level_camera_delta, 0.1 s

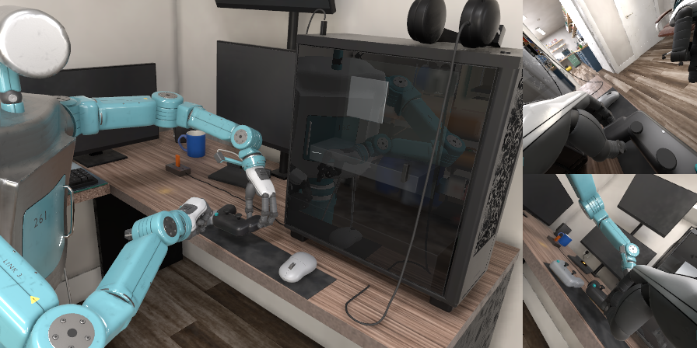R -120 507 908, 23 81 55, 31 -59 74, 0, tips 21 44 81, 17 47 124, 6 44 74. L 10 527 1000, -11 98 -16, -65 6 76, 33, tips 16 -21 124, 21 -69 125, 5 -69 125. Camera 602, 2 37 93, 100 -4 0

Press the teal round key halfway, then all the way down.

R508492476500500500500i500500500m500500500 L480470516501477501485t504468489i500521494m500511496
